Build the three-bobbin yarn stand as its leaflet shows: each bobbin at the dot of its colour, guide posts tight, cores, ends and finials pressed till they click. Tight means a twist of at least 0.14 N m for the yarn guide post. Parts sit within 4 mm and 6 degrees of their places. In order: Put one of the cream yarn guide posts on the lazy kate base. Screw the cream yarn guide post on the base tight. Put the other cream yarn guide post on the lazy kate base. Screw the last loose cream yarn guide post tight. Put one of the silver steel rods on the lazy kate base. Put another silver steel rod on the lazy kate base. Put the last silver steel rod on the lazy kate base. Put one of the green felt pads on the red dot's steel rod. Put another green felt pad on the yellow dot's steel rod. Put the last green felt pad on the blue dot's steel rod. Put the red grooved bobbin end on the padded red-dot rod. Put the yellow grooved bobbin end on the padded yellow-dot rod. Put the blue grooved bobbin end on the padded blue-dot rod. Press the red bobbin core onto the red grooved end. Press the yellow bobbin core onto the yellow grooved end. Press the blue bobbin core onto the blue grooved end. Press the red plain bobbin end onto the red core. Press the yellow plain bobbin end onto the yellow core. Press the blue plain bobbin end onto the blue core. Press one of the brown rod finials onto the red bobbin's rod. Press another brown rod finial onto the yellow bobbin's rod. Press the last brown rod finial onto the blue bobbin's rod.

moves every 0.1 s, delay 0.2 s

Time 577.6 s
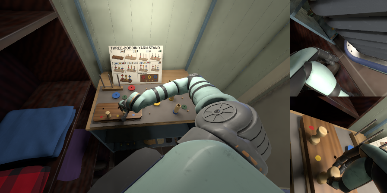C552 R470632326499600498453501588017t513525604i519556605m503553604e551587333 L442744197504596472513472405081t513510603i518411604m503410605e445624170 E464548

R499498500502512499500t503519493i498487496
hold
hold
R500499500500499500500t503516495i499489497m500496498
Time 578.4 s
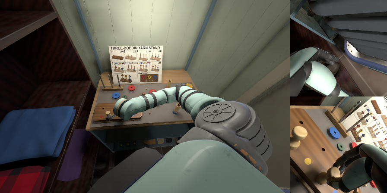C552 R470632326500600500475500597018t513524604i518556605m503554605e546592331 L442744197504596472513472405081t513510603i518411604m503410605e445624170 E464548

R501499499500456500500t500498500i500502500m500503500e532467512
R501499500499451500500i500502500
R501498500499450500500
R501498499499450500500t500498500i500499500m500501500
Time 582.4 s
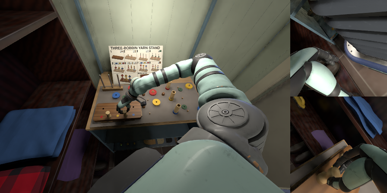C552 R470632326502600500401501484018t512525604i518556605m503554605e560563340 L442744197504596472513472405081t513510603i518411604m503410605e445624171 E464548

R500499499501550501500t504513496i499490497
R500499499501550501500
R499499499501549500500
R499499499501549500500t503514496i499489497
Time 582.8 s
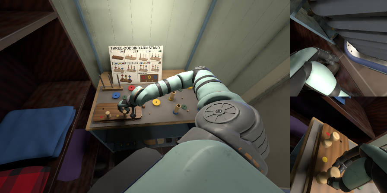C552 R470632326500600499417501556018t512525604i518556605m504554605e558579336 L442744197504596472513472405081t513510603i518411604m503410605e445624171 E464548

R500499500501548499500t503515496e461534487
R499498499502534499500t503516495
hold
R500499500t503515496
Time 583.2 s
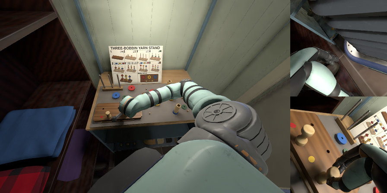C552 R470632325499600499477501597018t512524604i518555605m504554605e545592332 L442744197504596472513472405081t513510603i518411604m503410605e445624171 E464548

hold
Rt503513496i499491497m500497499
Rt501506499i500496499m500499500
R500499500500499500500t499500500i500501500m500501500
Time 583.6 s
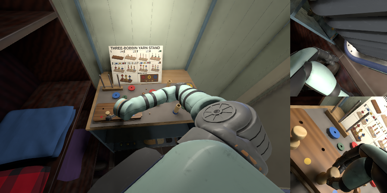C552 R470632326500600500479500598018t513524605i518555605m504554605e544592331 L442744197504596472513472405081t513510603i518411604m503410605e445624171 E464548

R500499500500493500500t500499500
R501499500500485500500t500499500i500502500m500502500
R501499500500472500500t500498500i500502500m500503500
R500499500500459500500t500498500i500503500m500503500
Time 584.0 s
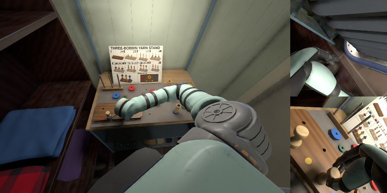C552 R470633326500600500462500593022t512522605i518557605m504556605e547590332 L442744197504596472513472405081t513510603i518411604m503410605e445624171 E464548

R501499499500452500500t500497500i500502500e533464511
R501498499499450501500t500499500i500501500
R500498499499450501500t500499500m500501500
R500498499499450500500
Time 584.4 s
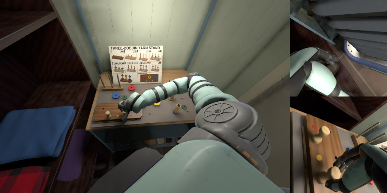C552 R470633325501600501415500553027t512519605i518560605m504558605e559577336 L442744197504596472513472405081t513510603i518411604m503410605e445624170 E464548

R500498500498452500500
R500497501498455501500
R500497502499456501500
R499497501500455500500
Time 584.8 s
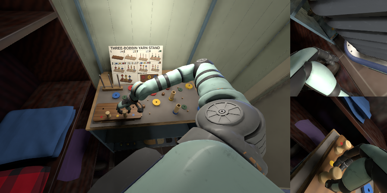C552 R470633325501600500402501482027t512519605i518560605m504559605e559562340 L442744197504596472513472405081t513510603i518411604m503410605e445624170 E464548

R499497499499453500500i500499500
R499497498498451500500
R499498498499451500500
R499498498499450500500
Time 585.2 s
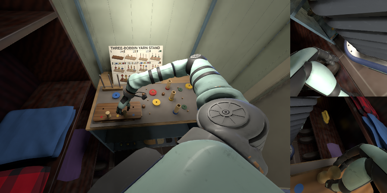C552 R470633326500600501437501422027t512519605i518559605m504559605e550563342 L442744197504596472513472405081t513510603i518411604m503410605e445624170 E464548

R499498498499450500500
R500498498500450499500
R500498499501450499500
R500498499501450499500e460495494
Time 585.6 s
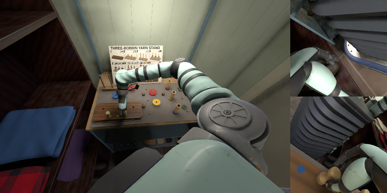C552 R470633325499600500508500400027t512519605i518559605m504559605e533567341 L442744197504596472513472405081t513510603i518411604m503410605e445624170 E464548

R500498498500458499500
R500498499500478499500
hold
R502498499501499500500
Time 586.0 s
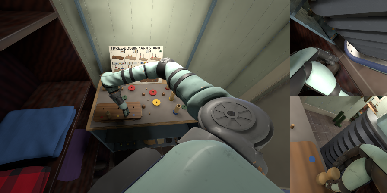C552 R470633326500600499561499421027t512519605i518559605m504559605e521566340 L443744197504596472513472405081t513510603i518411604m503410605e446625171 E464548

hold
hold
R500499499500501500500t500506500i500495500m500496501
R500499499500502500500
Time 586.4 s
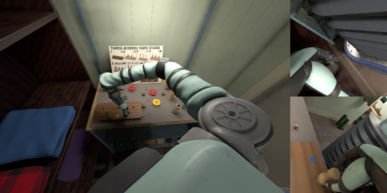C552 R470633325500600500562500421027t512519605i518559605m504559605e521565340 L442744197504596472513472405081t513510603i518411604m503410605e445625171 E464548

R500499500500503500500i500495500m500495500
R501499500500506500500t501507498i500496499m500499499
R501499499500513500500t502514496i499491497m500497498
R501499499500521500500
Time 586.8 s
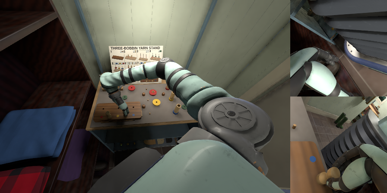C552 R470633326500600500557500418020t512523605i518556606m504555606e522565340 L442744197504596472513472405081t513510603i518411604m503410605e445625171 E464548

R501498499500535500500t502512497i499493498m500498499
R501498499500547500500t502513496i499492497
R501498499500552501500t502514495i499491497m500497499e542499505
R501498499500553501500t502515495i499490497
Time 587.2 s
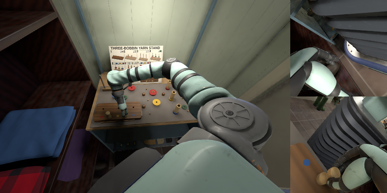C552 R470633325501600500499500400019t512524604i518555605m504555605e533567341 L442744197504596472513472405081t513510603i518411604m503410605e445624170 E464548

R501498499500553501500t503516494i500489496
R500498500500553501500t504519494i500487496m500495498
R500499500500552500500t504519493i499486495e531484498
R501499500500549500500t503521493i499484495m500493498
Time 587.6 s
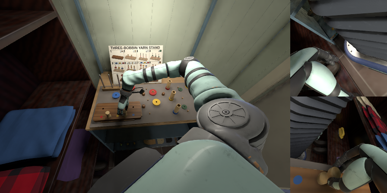C552 R470633325501600501433501425018t512525604i518555605m503555605e551564341 L442743197504596472513472405081t513510603i518411604m503410605e445624170 E464548

R501498499500546501500
R500498498500542501500m501494498e519513494
R500499498500542501500t504519493i498486495m501495498e521538488
R501499499501547501500t505517494i498488496
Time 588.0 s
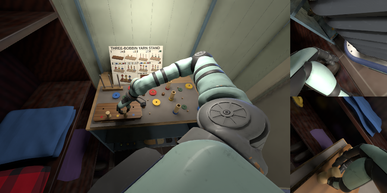C552 R470633325501600500401501486017t511525604i519554605m503554605e559561340 L442744197504596472513472405081t513510603i518411604m503410605e445624171 E464548

R500498500501546501500t506516495i498490496m500496498
R499498500501527501500t507514496i498490497
R500498501501509501500
R500498500501502500500t509515496i498489497
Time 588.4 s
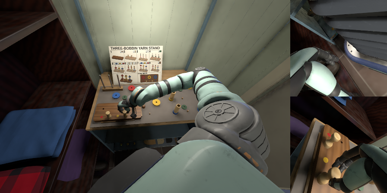C552 R470633326500600499410500544017t508525604i519555605m503555605e561575337 L442744198504596472513472405081t513510603i518411604m503410605e445625171 E464548

hold
Rt510516495m500497499
Rt507511498i499493498m500498500
R500499500500498500500t501503500i500498500m500499500
R500499500500497500500t500499500i500501500m500501500
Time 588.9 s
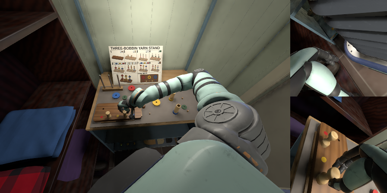C552 R470633325500600500410500544018t509524604i518555605m503554604e561576336 L442744197504596472513472405081t513510603i518411604m503410605e445625171 E464548

R501499499500498500500t500499500i500502500m500502500
Rt500498500i500502500m500503500
Rt500498500i500502500m500503500
Rt500498500i500502500
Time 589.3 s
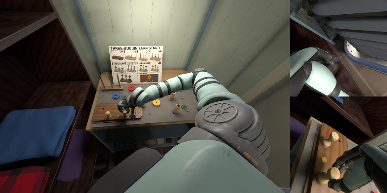C552 R470633326500600500409500541023t508522604i518558606m503557605e562575336 L442744197504596472513472405081t513510603i518411604m503410605e445625171 E464548

Rt504504500i499497500m500498501
R500498500500501500500t505507500i499494500m500496501
R499498500500502500500t504506500m500495500
R499499499501502500500t502501500i500499500m500494500
R500499499501502500500i500500499m500494499
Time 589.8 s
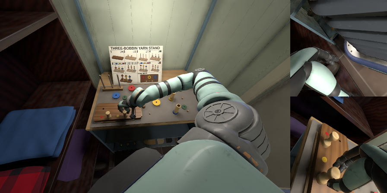C552 R470633326500600500409500542020t511523605i518556606m503555606e561575336 L442744197504596472513472405081t513510603i518411604m503410605e445625171 E464548

R500499499500502500500t503513496i500490497m500497498
R500499499500502500500t503524492i499483495m501495497
R500498499500503500500t503525491i499483495m501494497
R500498499500503500500
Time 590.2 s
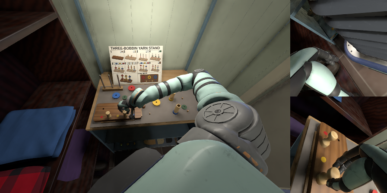C552 R470633326500600500411500545018t511523605i518555605m503553605e561576336 L442744197504596472513472405081t513510603i518411604m503410605e445625171 E464548

R500498499500506500500t504524491m500493497
R500498500500510500500
R500498500500516500500t505525491i499483494
R500498499500521500500t506527490m500492497
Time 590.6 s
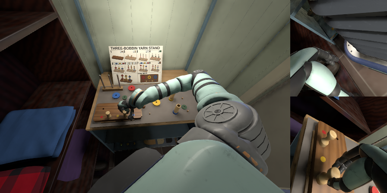C552 R470633326500600500414500552017t510524604i518554606m503553605e560578336 L442744197504596472513472405081t513510603i518411604m503410605e445625171 E464548

R500498499500524500500t508529488i498481492m501491496
R500498499500524500500t510530487i498480492m501490496
R501498499501524499500t512530487
R501498499501525499500t514530487
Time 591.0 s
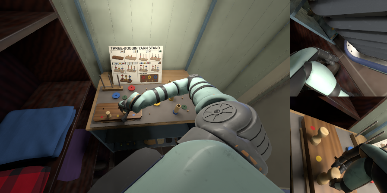C552 R470633326499600499439500579015t504526604i519553605m504554605e555585334 L442744197504596472513472405081t513510603i518411604m503410605e445625171 E464548

R500498499500525500500t515529487i495481492m500489495e479516494
R500498499500523500500
R500498500501515499500t518528487i495481491
hold
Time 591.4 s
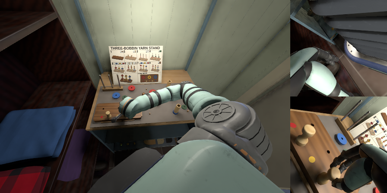C552 R470633325499600500471500596013t503527603i520552606m503553605e546592331 L442744197504596472513472405081t513510603i518411604m503410605e445625171 E464548

Rt520529486
Ri494480491m501491496
Rt513524491i492480491m501494498
Rt506509498i499492498m500498499
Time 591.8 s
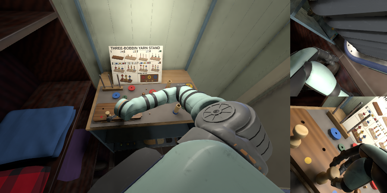C552 R470633326500600501476499597011t506528603i524552605m503551604e545594330 L442744197504596472513472405081t513510603i518411604m503410605e445625171 E464548

R499498499499499500500t499500500i507498500m499502501
R498498498499497500500t498500499i503499499m499504500
R498499498500496500500t498499499i501500499m500504500
R499499499500492500500t500499499i501501499m500504500
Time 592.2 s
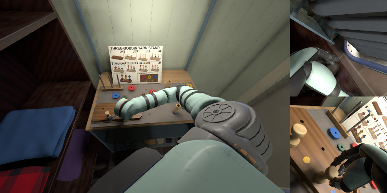C552 R470633326500600500474500597015t505525604i524554606m503551604e545593330 L442744197504596472513472405081t513510603i518411604m503410605e445624171 E464548

R500498499500484500500t503495500i499504500m500506501
R501498500500469500500t506494501i497505500m500507501
R501499500500456500500t508495501m501504501
R501498500499449500500t505498501i496502500
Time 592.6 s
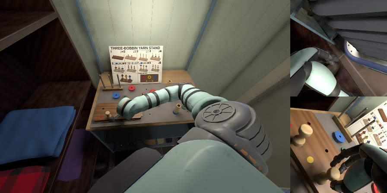C552 R470633325500600500456500590022t506522603i524556605m503557605e551588333 L442744197504596472513472405081t513510603i518411604m503410605e445625171 E464548

R501498499499450501500i497501500e526461510
R500497500500468502500t501501500i497500500
R500497501499488501500
hold
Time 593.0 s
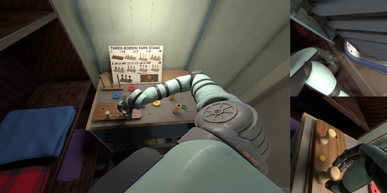C552 R470633325500600501408500540028t512519604i519559605m504559605e561574337 L442744197504596472513472405081t513510603i518411604m503410605e445624170 E464548

hold
R500499498500501500500t500502500i500499500m500498500
R500499498500502500500t500504500i500496500m500495500
R499499499500503500500t500504500m500495500
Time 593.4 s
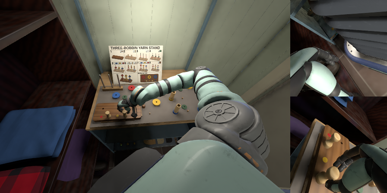C552 R470632326500600500406500535027t513520604i518559605m504559605e562573337 L442744197504596472513472405081t513510603i518411604m503410605e445624170 E464548

Rt500504500i500496500m500495500
R500498499500502500500t500499500i500501500m500495500
R501498499500503500500m500497500
Rt501511497i499493498m500497498
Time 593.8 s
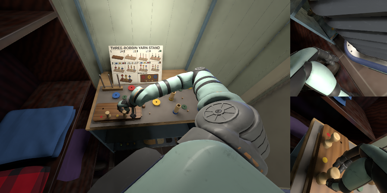C552 R469633325500600500407500538021t512522605i518556605m504554606e561574337 L442744197504596472513472405081t513510603i518411604m503410605e445624170 E464548

R501499499500503500500t502520494i499487496m500494496
R500499499500506500500t502518495m500494497
R500498499500510500500t502519494i500487496m500493497
R500498499500517500500t503519494
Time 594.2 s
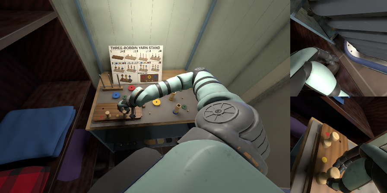C552 R469633325500600500410500544018t512524604i518555605m503553605e561575336 L442744197504596472513472405081t513510603i518411604m503410605e445624170 E464548

R500499499501522500500
R500499499501524500500t505521492i498486495m500492497
R500499499500524500500t507524491i498485495
R500498500500524500500t509526489i498483494m501490496
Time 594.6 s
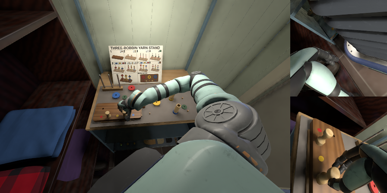C552 R469633325500600500424500565017t509524604i519554605m503553605e557582335 L442744197504596472513472405081t513510603i518411604m503410605e445624170 E464548

R501498500501525500500
R501499500501525499500t513526489
R501498499500523499500e480514494
R500498499500514500500
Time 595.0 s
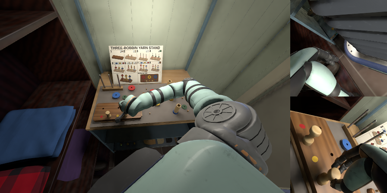C552 R470633325499600500454500589015t505526603i520553605m504553605e549590332 L442744197504596472513472405081t513510603i518411604m503410605e445624170 E464548

Rt516525489i497484493
Rt518525489
hold
Rt514520493i497487495m500493497
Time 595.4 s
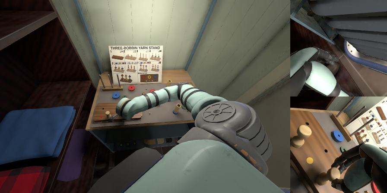C552 R469633325500600500469500595013t504527603i520552605m504553605e546592331 L442744197504596472513472405081t513510603i518411604m503410605e445624170 E464548

Rt505507499i499496499m500497499
R500498499500499500500t500499500i500501500m500501500
Rt500499500i500501500m500501500
R500498499500499499500t501498500i500502500m500502500
Rt501498500i500502500m500502500
R500498499500499500500t503494500i500506500m500506500
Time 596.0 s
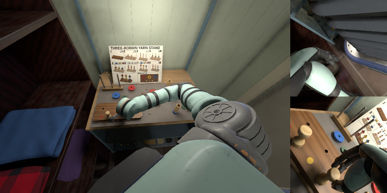C552 R469633325500600500467500594018t502524603i520555605m504555605e546591332 L442744197504596472513472405081t513510603i518411604m503410605e445624170 E464548

R500496500t507487501i499511500m500511500
R500492501t507488501i498511500m500511500
R498484503500502500500t506492501i498507500
R495477508500503500500
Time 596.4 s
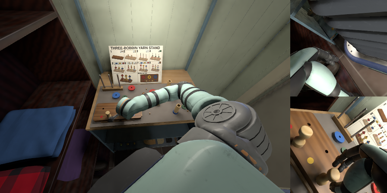C552 R469631326500600500466500594034t507516603i520563605m504563605e546590332 L442744197504596472513472405081t513510603i518411604m503410605e445624170 E464548

R487476521500500500500
R480479533500496500500t501500500
R476481539500495500500
R475482540500495500500
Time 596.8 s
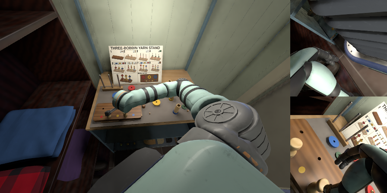C552 R464622335500600500466500594045t511510604i518567605m504568605e543585336 L442744197504596472513472405081t513510603i518411604m503410605e445624170 E464548

R475483540501494501500
R475483540501494501500
R475483540501495501500
R475483540501495501500
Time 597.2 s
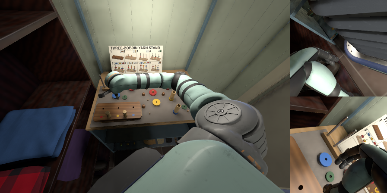C552 R454616350501600500459501591044t512511604i518567605m504568605e536579338 L442744197504596472513472405081t513510603i518411604m503410605e445624170 E464548

R475484540501494501500
R475486541501494501500
R475490540501495501500t501500500
R476494539501495501500
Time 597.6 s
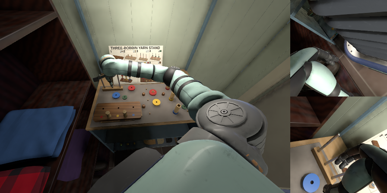C552 R443609369501600499451501587044t512511604i518567605m504568605e526573339 L442744197504596472513472405081t513510603i518411604m503410605e445624170 E464548

R479498535501495501500
R481502530502496501500
R486505523502497501500
R491507516
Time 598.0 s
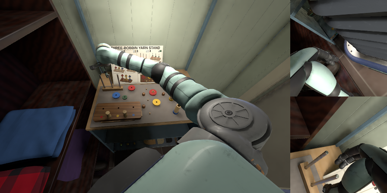C552 R432608385501600498445502584044t513511604i518567605m504568605e511568335 L443744197504596472513472405081t513510603i518411604m503410605e445624170 E464548

R496505508501499501500
hold
R501499500501500500500
hold
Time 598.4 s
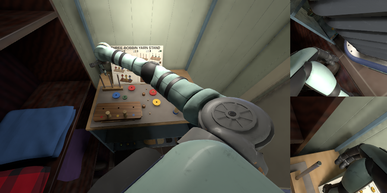C552 R429611391500600499443501582044t513511604i518567605m504568605e505566333 L443744197504596472513472405081t513510603i518411604m503410605e445624170 E464548

hold
Ri499500500
Rt500498501i499504501m500496499
Rt500492501i498511501m500485491
Rt500484500i496516500m501474476
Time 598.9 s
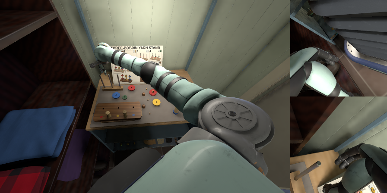C552 R429611392500600500443500582045t513511604i518568605m504568605e505566333 L443744197504596472513472405081t513510603i518411604m503410605e445624170 E464548

Rt500482499i496515499m501474464
Rt500486498i497511497m502486470
Rm501495482
Rm500499493
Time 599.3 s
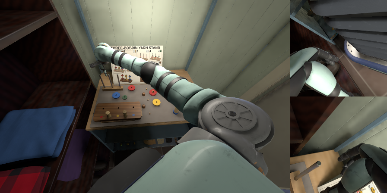C552 R429611392500600500443500582056t512494604i514586605m505539575e505566333 L443744197504596472513472405081t513510603i518411604m503410605e445624170 E464548

Rm500499496
Rt500507501i499497500
Rt500511499i499492496m500500499
Rt500514494i500489491
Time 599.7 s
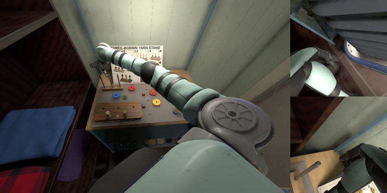C552 R429611392500600500443500582057t512491603i513584605m505537563e505566333 L443744197504596472513472405081t513510603i518411604m503410605e445624170 E464548

Rt500513487i500491488
Rt500510488i501492488
Rt501510492i501490494
Rt501510497i501490497
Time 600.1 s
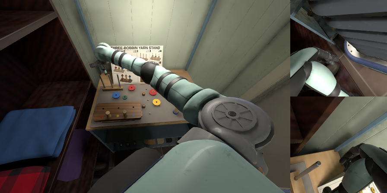C552 R429611392500600500443500582033t513508594i513570594m505537562e505566333 L443744197504596472513472405081t513510603i518411604m503410605e445624170 E464548

Ri501495499
Rt500503500i500495500
Rt500501500i500496500
hold
